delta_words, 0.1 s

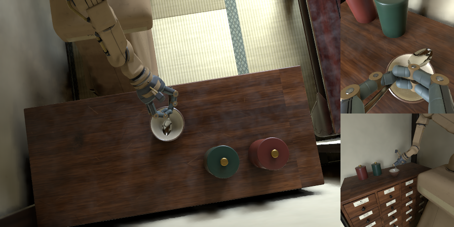R 7 1005 116, 55 61 -57, -72 -1 -70, 0, tips 0 -8 109, 10 1 109, -10 4 109. Camera 1118, 1 99 11, 100 -1 0

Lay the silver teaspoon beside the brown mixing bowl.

R left 48 down 1 near 21 tipaway 0t500504497i500499499m500496498
